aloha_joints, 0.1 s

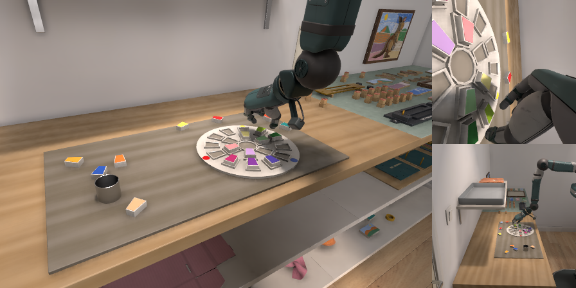R joints 7 75 103 -49 -49, 600 -79 47, 31 -49 -81, 87 50 3, 21, tips 15 22 125, 15 72 126, 6 43 74. Torso joints 860. Base. Camera 134 352 318, 74 -46 -48, -51 -86 4
[0.119, 1.304, 1.802, -0.847, -0.848, 0.22, 0.015, 0.022, 0.125, 0.015, 0.072, 0.126, 0.006, 0.043, 0.074, 0.860, 0.000, 0.000, 0.000]

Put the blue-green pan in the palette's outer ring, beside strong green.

[0.199, 1.279, 1.796, -0.796, -0.809, 0.26, 0.015, 0.019, 0.125, 0.015, 0.074, 0.126, 0.006, 0.043, 0.074, 0.859, 0.000, 0.000, 0.000]
